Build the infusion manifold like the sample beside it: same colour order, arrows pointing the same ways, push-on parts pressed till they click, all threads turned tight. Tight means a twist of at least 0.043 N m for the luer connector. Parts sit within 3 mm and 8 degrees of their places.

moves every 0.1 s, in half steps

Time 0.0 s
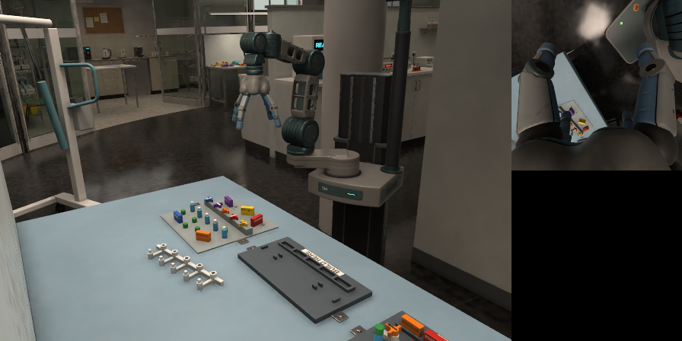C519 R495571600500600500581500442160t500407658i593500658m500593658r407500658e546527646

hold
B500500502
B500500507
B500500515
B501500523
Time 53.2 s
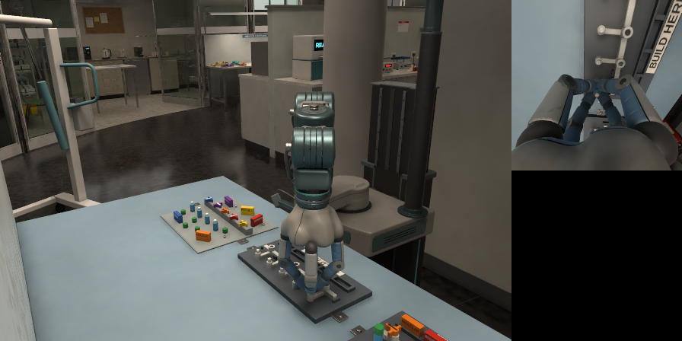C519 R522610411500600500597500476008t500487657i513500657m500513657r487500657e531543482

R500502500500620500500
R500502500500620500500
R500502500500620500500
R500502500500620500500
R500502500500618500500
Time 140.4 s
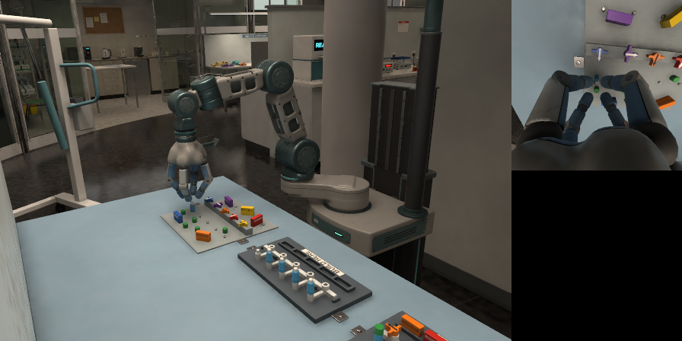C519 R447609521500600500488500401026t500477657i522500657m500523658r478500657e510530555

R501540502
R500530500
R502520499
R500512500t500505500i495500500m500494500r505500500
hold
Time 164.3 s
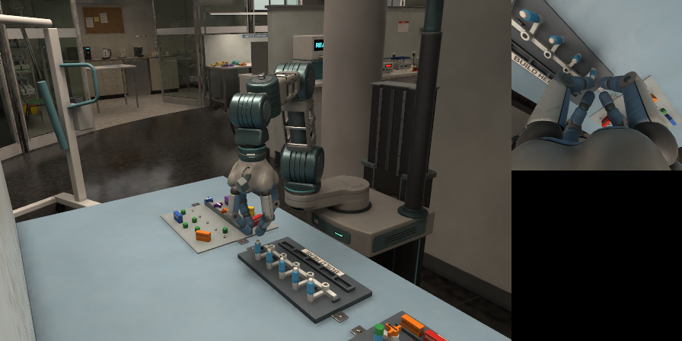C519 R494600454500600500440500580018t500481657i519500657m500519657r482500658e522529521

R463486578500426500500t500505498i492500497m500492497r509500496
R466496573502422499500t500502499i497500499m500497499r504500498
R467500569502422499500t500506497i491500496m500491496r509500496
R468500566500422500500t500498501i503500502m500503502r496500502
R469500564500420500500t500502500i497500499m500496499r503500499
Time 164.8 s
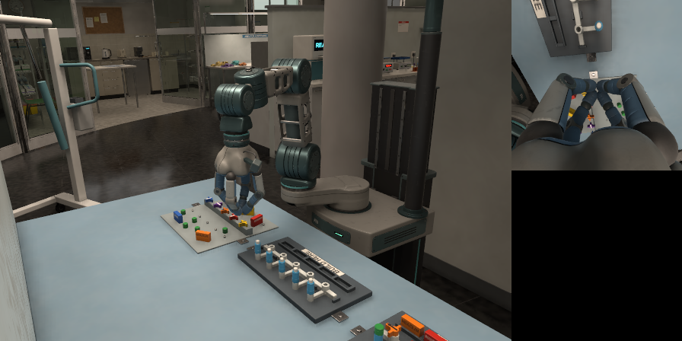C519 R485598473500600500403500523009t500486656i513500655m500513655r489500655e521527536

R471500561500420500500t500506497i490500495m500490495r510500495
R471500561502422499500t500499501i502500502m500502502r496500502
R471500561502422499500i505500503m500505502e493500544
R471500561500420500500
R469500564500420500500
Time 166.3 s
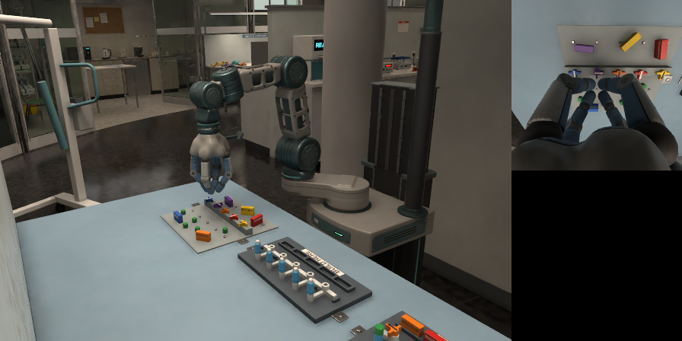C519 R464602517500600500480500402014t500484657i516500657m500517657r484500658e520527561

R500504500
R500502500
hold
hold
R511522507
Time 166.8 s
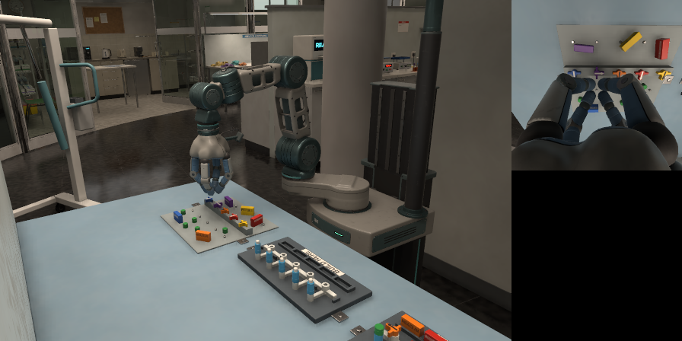C519 R464602517500600500480500402014t500484657i516500657m500517657r484500658e520527561

R517544514
R514550512
R506542506
R502530501
R500518500t500505500i495500500m500496500r505500500
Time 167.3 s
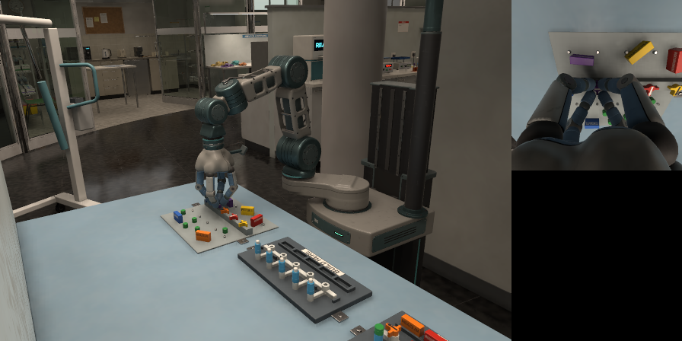C519 R466613519500600500480500402014t500484657i516500658m500517657r484500658e521527562

R500508500
Rt500505500i500500499m500501500r505500500
Rt500503497i493500496m500494496r506500496
Rt500508495i486500492m500486493r513500492
Rt500511493i480500489m500481490r518500489
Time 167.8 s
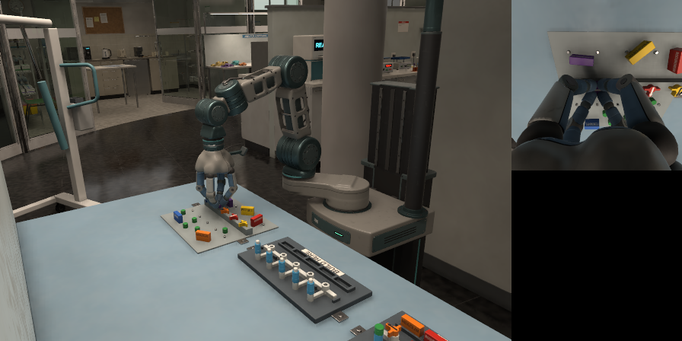C519 R466614519500600500480500402008t500488657i514500657m500514657r487500657e521527562

hold
Rm500483491
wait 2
R500494500
R500484500
R500466500500502500500t500508496i485500492m500486493r514500492
R503450497500504500500t500506497i487500494m500489494r512500494
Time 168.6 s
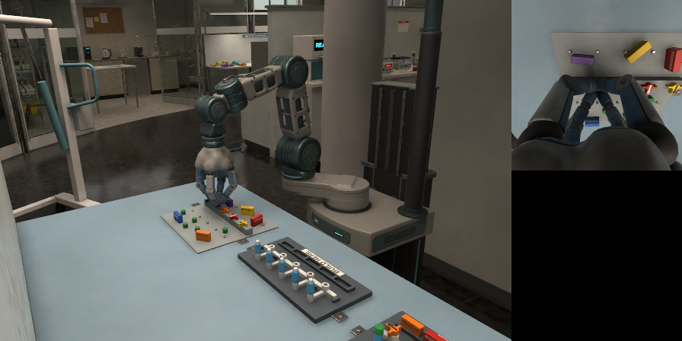C519 R466610519500600500479500402008t500488656i514500657m500514657r487500657e521527562

R513436479500510500500
R525430459500518500500i486500493m500488494r513500493
R542446431502528499500t500508495i484500491m500486492r515500491
R554470408502536499500t500509495i483500490m500484491r516500490
R562488395500540500500t500510495i482501490m501483491r517501490
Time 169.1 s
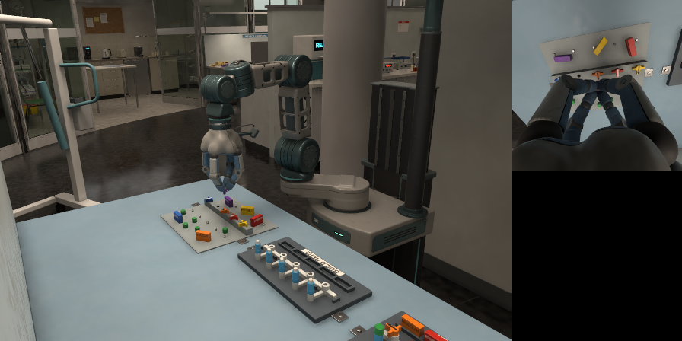C519 R475596506500600500460500408008t500488656i514500657m500514657r487500657e524526558

R564496395500544500500
R564500395500548500500t500509495
R563502393500550500500e490504440
R564500395500552500500
R565500397498554499500
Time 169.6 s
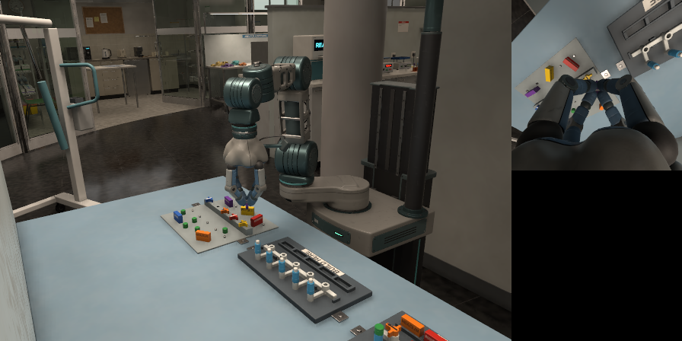C519 R491596479500600501425500433007t500488656i514500657m500514657r487500657e523527543

R564502395498554499500
R562502395498554501500
R562500395498552501500
R564500395498552501500
R564500395500550500500
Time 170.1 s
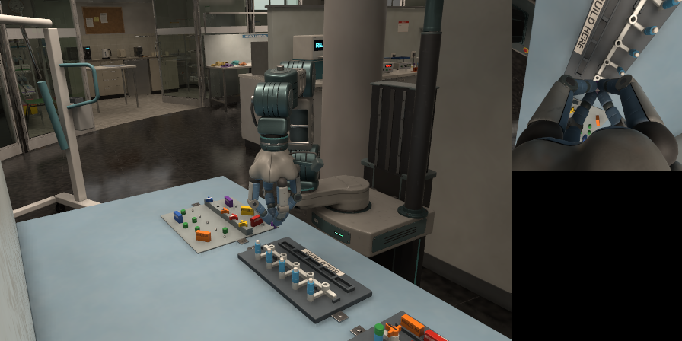C519 R507596454500600500404500471007t500488656i514500657m500514657r487500657e525529521

R564500395500548500500
R564500395498544501500
R563502397498538501500
R557510407498532501500
R548520418498526501500
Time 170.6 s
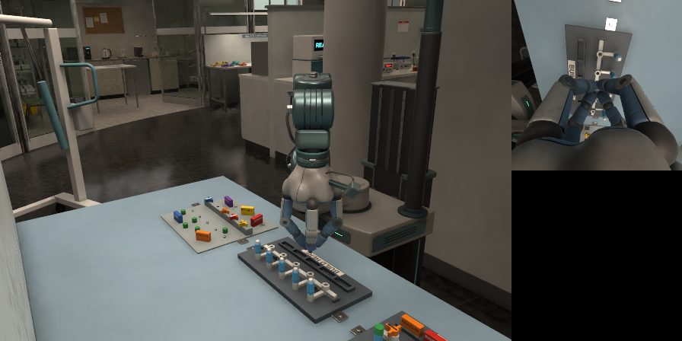C519 R525597424500600501401500512007t500488656i514500657m500514657r487500657e532535495

R533528444498516501500
R520530469498508501500
R507522489i482501489m501483490r517501490
R501514498t500505498i487501493m501488494r511501494
Ri487501493m501488494r511501494
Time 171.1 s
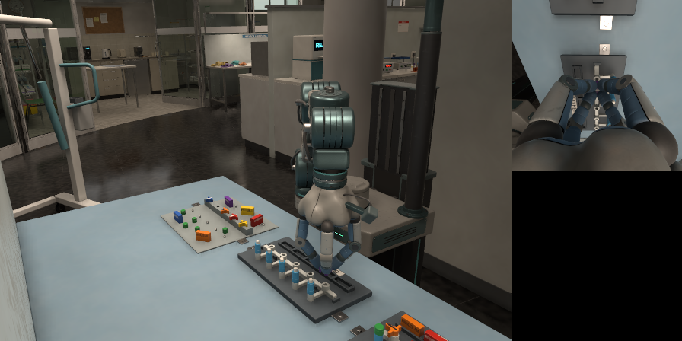C519 R530602416500600500402500520008t500488656i514500657m500514657r487500657e535538488

R498504501i487501493m501488494r511501494
Ri487501493m501488494r512501494
hold
hold
R501516502i487501493m501488494r512501494
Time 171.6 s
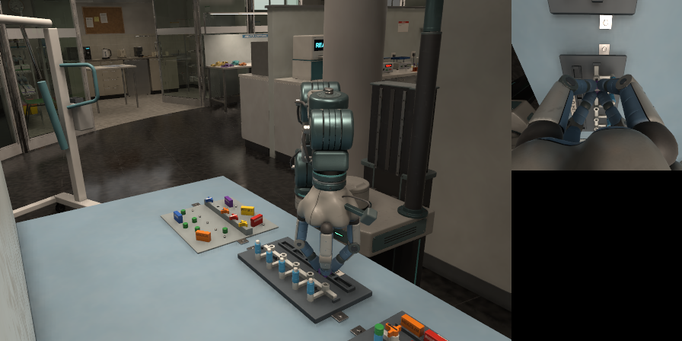C519 R529603416500600500402500520008t500487657i514500657m500514657r487500657e535538488

R501530502i487501493m501488494r512501494e492508500
R501530502i487501493m501488494r512501494
R500518500i487501493m501488494r512501494
R502508499i487501493m501488494r512501494
R500504500i487501493m501488494r512501494
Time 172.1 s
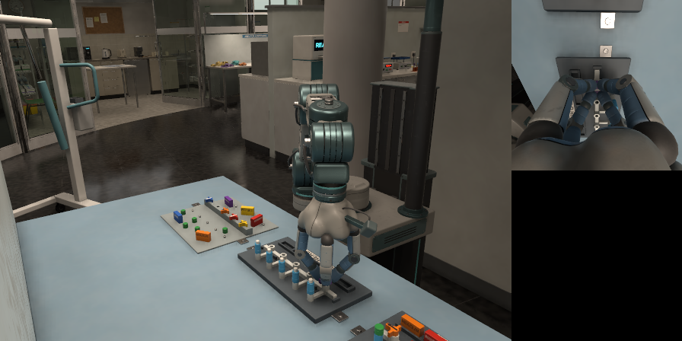C519 R530609416500600500402500520008t500487657i514500657m500514657r487500657e534540488

Ri487501493m501488493r512501493
Ri487501493m501488493r512501493
Ri487501493m501488494r512501494
R500500500t500512494i478501487m501479488r520501488
R500502500t500519488i467501477m501469478r531501478
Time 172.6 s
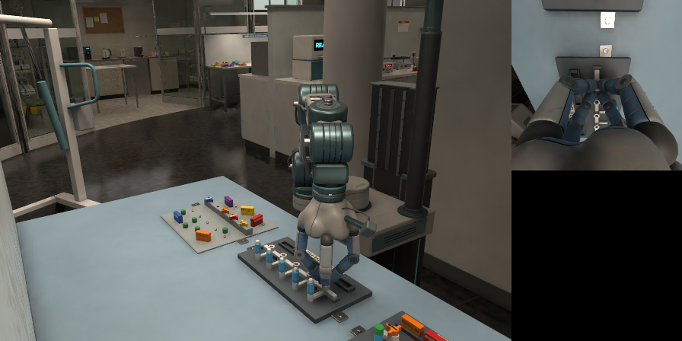C519 R530609416500600500402500520008t500488657i514500657m500514657r487500657e534539488

R500506500t500521486i465501474m501467475r533501475
R500512500i466501474m501467475r533501475
R500516500t500519488i466501474m501467476r532501476
R500520500t500516490i469501477m501470479r529501479
R500522500t500512493i474501482m501475483r524501484
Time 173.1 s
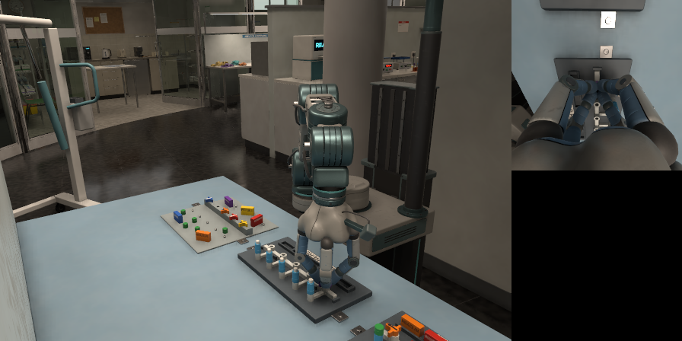C519 R530611416500600499402500520005t500489655i513500657m500513656r488500656e534540488

Ri477500485m500478486r522500486
hold
Rt500513492i475500484m500477485r524500484
Rt500514492m500475485r525500484
R498522501t500515492i473500483m500474484r526500483
R498530501t500515491i472500482m500474483r527500482
R500538500t500516491i471500481m500473482r528500481
R500540500t500517490i470500480m500472481r529500480
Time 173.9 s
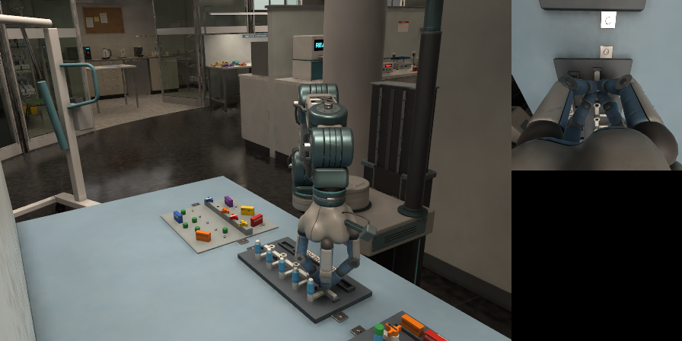C519 R530611416500600498402500520006t500489655i513500657m500514656r488500656e534540488

Ri469500479m500471480r530500479
R498528499504500499500t500518489i469500478m500470479r531500478
R498516499t500519488i468500477m500469478r532500477
R499506498i467500476m500468477r532500476
R500496500t500520487i466500475r533500475
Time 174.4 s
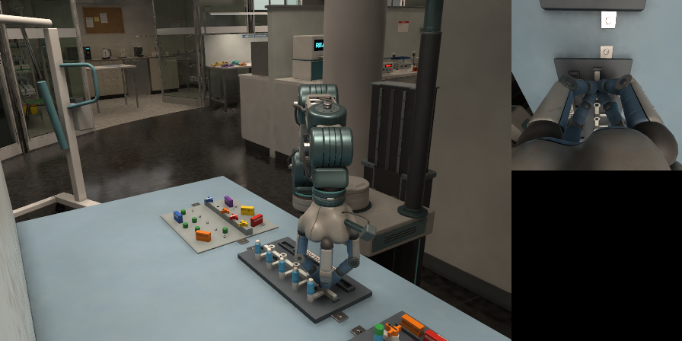C519 R530611416500600499402500520005t500490655i513500657m500513656r488500656e533540488

R500494500
Rt500515492i471500480m500472482r528500481
Rt500513492i475500483m500476484r524500484
Rt500514492i474500482m500475483r525500483
Rt500515491i473500481m500474482r526500481
R500500500t500516490i472500480m500473481r527500480
R500498500i471500478m500473479r528500479
R500496500t500517489i470500477m500472478r529500478
Rt500518488m500471477r530500477
Ri468500476m500470477r531500476
Rt500519487i468500474m500469475r531500475
Ri467500473m500468474r532500474
hold
Rt500512492i476500482m500477483r523500483
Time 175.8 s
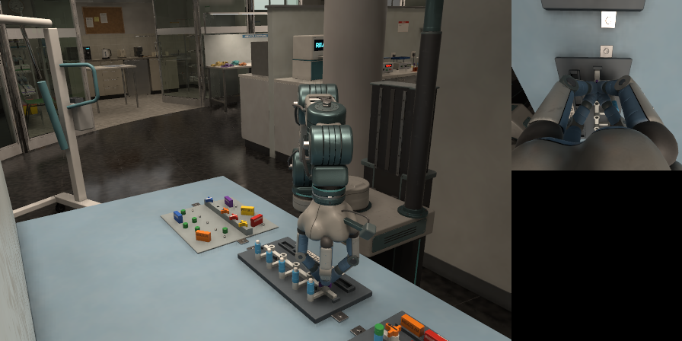C519 R530610416500600500402500520000t500491654i510500655m500510655r491500655e533539488

Rt500498499i496500495m500496496r503500496
Rt500488503i511500502m500511502r488500502
Rt500487504i512500503m500513503r487500503
Ri510500503m500513504
R500502500m500506501
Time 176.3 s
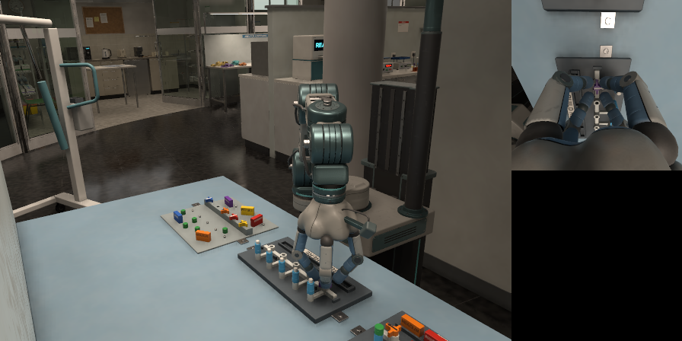C519 R530609416500600500402500520025t500478657i521500657m500522658r479500657e534539488

Rm500502500
R500500500r499500500
R500492500
R500482500
R499468502
R494456508t500505500i494500500m500495500r505500500
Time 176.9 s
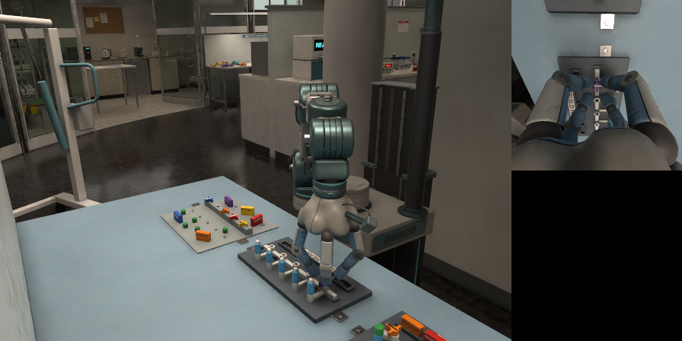C519 R530606416500600500402500520026t500478658i522500658m500523657r478500657e534539488

R479456534
R462462562t500505500m500495500r505500500
R447476587t500504498i495500497m500496498r505500498
R441490600t500509496i487500493m500487494r513500494
R438498605502502499500t500500501i501500500m500499500r500500501
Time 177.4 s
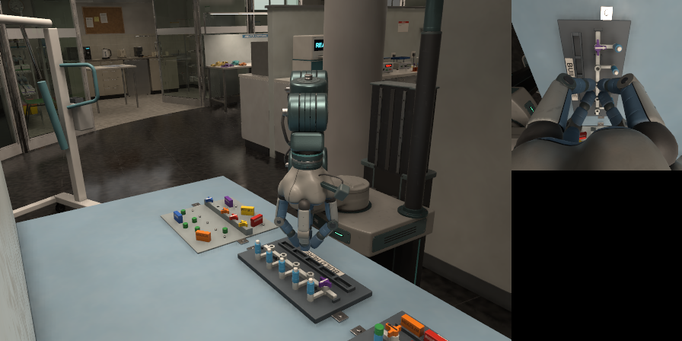C519 R520598433500600499402500520009t500486656i513500655m500514655r487500656e529532505

R438498605t500497502i504500502m500502502r497500502
R438498605
R438500605
R438500605i501500501
R440500604e488494585
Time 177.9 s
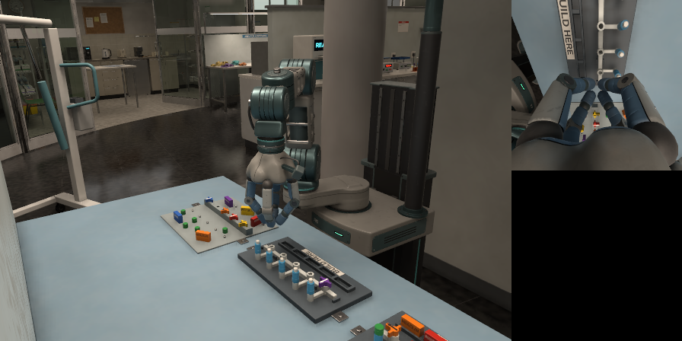C519 R503598460500600500402500521014t500483658i516500657m500516657r484500657e525527529

R440500604
R439500602500502500500
R445502592
R452506582
R464512559
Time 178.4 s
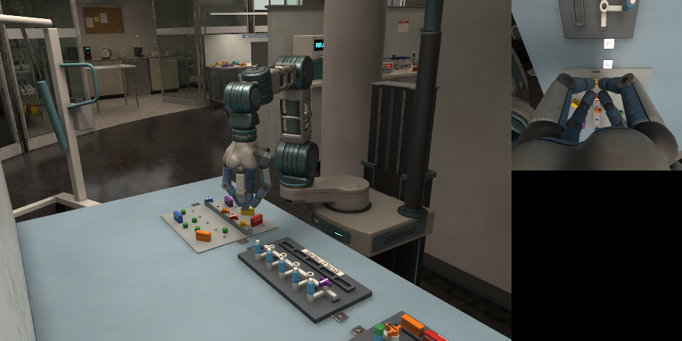C519 R488599485500600499402500522014t500483658i517500658m500516657r484500657e524526548

R478516536
R488514516
R498510507
R501506502
R500504500
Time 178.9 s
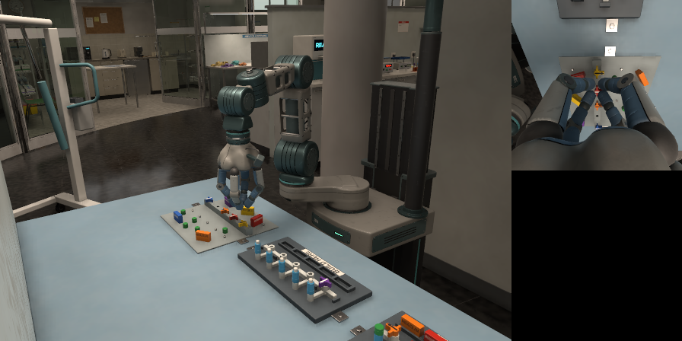C519 R485602490500600500402500522014t500483658i517500658m500516657r484500657e524526550

R499502498
hold
hold
hold
R508522491
